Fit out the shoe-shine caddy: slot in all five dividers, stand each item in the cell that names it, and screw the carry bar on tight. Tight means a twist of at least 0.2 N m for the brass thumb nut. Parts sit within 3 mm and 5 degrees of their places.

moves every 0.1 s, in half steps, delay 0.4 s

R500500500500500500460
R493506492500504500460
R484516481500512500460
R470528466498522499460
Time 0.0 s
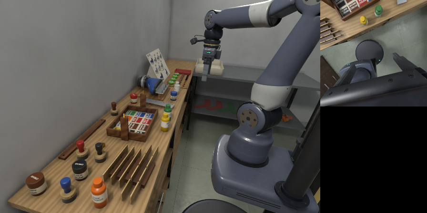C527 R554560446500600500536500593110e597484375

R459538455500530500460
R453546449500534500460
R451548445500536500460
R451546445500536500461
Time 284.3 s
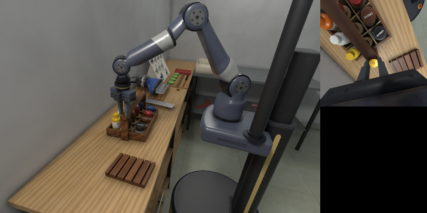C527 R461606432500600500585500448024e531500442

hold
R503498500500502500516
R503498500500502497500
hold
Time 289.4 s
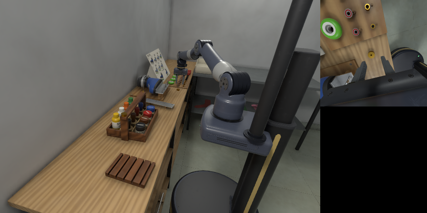C527 R548628612500600499596499473044e569541535

hold
hold
hold
hold
R500498497
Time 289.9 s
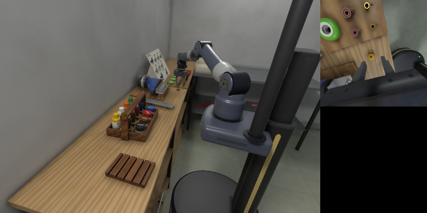C527 R548630613500600499596499473044e569542536

R498498496
hold
hold
hold
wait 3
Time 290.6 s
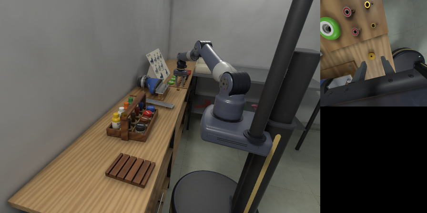C527 R548630612500600500596499473044e568542535

R497516500502498501500
R495534504
R493544502
R495542504500498500500
R497532500
R498520499
R500510500
R501506498
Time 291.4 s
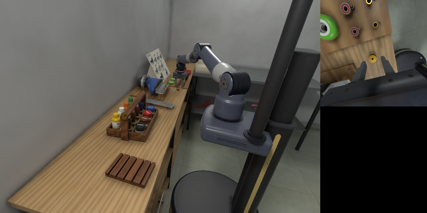C527 R547636613500600500597500474044e568547537

hold
hold
hold
R501498498502500501460
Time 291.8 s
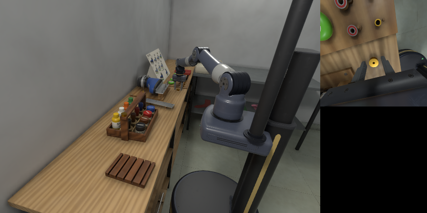C527 R546641613500600500597500475044e567552537

R501498498502500501460
R501498498500500500460
hold
hold
